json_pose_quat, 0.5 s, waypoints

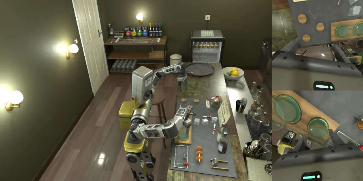R 374 -56 88, 0 0 -100, 70 -72 0, 73. L 366 367 206, 19 -7 -98, -35 -94 0, 110. Base. Camera 361 -1300 1249, -22 82 -54, 98 20 -8
{"right": {"position": [0.374, -0.056, 0.088], "rotation": [0.000, 0.927, 0.376, 0.001], "gripper": 0.073}, "left": {"position": [0.366, 0.367, 0.206], "rotation": [0.018, 0.978, -0.179, 0.102], "gripper": 0.110}, "base": [0.000, 0.000, 0.000]}

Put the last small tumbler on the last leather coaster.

{"right": {"position": [0.374, -0.056, 0.086], "gripper": 0.101}}
